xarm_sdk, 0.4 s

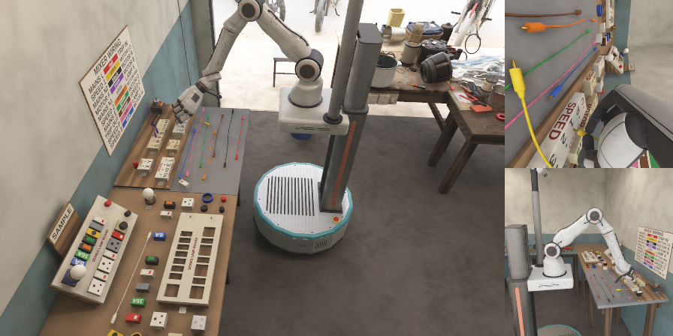R 716 42 66, 77 0 -64, 0 100 1, 0, tips 25 53 155, 27 77 157, 10 64 89, -14 62 79, -31 60 72. Base. Camera 201 1439 1132, 6 -70 -71, -100 -8 0
arm.set_servo_cartesian([716.3, 41.6, 65.7, 179.5, 49.9, 179.7])
arm.set_gripper_position(0)
arm.move_thumb(24.7, 53.2, 154.6)
arm.move_index(27.2, 77.1, 157.3)
arm.move_middle(9.5, 63.9, 89.2)
arm.move_ring(-14.2, 61.6, 79.1)
arm.move_little(-31.4, 59.7, 72.0)
base.move(0.0, 0.0, 0.0)

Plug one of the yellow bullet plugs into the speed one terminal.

arm.set_servo_cartesian([708.0, 42.6, 65.9, 176.1, 55.4, 177.1])
arm.move_thumb(27.5, 67.6, 146.6)
arm.move_index(29.3, 63.6, 148.8)
arm.move_middle(9.5, 63.9, 88.7)
arm.move_ring(-14.4, 61.9, 78.8)
arm.move_little(-31.0, 59.3, 72.4)
base.move(0.0, -0.1, 0.0)
